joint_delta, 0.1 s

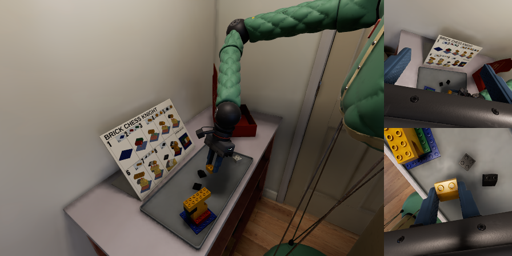R joints 83 12 -120 117 -128 55 -124, 501 168 958, 13 26 -96, 89 -45 0, 30. L joints 6 65 32 123 -88 84 28, 607 542 1471, 65 -41 -64, -15 -89 42, 110. Torso joints 914. Camera 264 652 1437, 48 -72 -50, -85 -53 -4

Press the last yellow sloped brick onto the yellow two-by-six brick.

R505447510470536489451470 L501501499500500499501500
